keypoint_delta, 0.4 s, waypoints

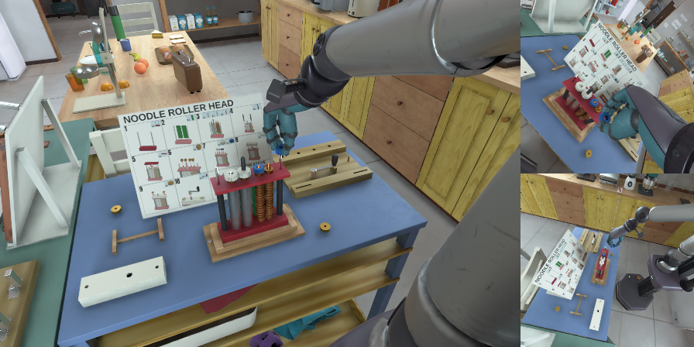R 33 349 539, 1 100 -1, -62 2 79, 16, tips 16 32 124, 21 63 126, 4 64 125, -13 58 122, -27 60 109. Base. Camera 645, -2 61 79, 100 3 0

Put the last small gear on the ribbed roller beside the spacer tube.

R500500500491500513510500489t500508498i500496499m500495498r500500500l500500500 B533561439
